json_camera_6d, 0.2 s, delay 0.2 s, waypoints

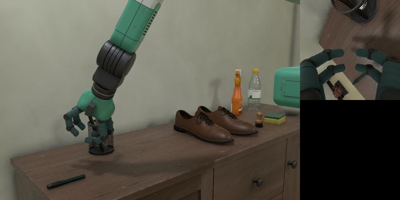R -183 100 819, -41 79 46, 87 49 -7, 22, tips 19 -19 130, 18 19 131, -18 18 131, -18 -18 130. Camera 329, -1 -98 -17
{"arm": {"position": [-0.183, 0.100, 0.819], "rotation": [0.285, -0.371, 0.884, 0.866, 0.495, -0.071], "gripper": 0.022, "thumb": [0.019, -0.019, 0.130], "index": [0.018, 0.019, 0.131], "middle": [-0.018, 0.018, 0.131], "ring": [-0.018, -0.018, 0.130]}}

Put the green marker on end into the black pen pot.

{"arm": {"position": [-0.184, 0.112, 0.804], "rotation": [0.350, -0.195, 0.916, 0.829, 0.520, -0.206], "gripper": 0.022, "thumb": [0.019, -0.020, 0.131], "index": [0.018, 0.019, 0.131], "middle": [-0.018, 0.018, 0.130], "ring": [-0.018, -0.018, 0.130]}}
